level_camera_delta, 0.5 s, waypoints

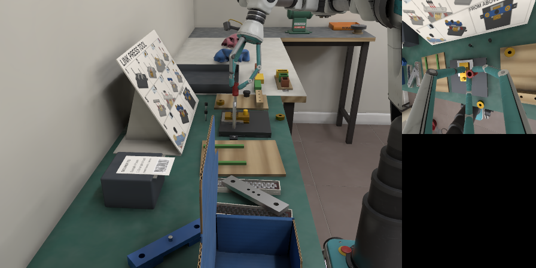R 100 362 1120, -32 89 -34, 60 47 65, 19, tips 0 -16 200, 14 8 199, -14 8 200. Base. Camera 480, -1 43 90, 100 2 0

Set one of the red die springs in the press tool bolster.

R500540500500500500485t500500500i492499498m509499498 B500500500
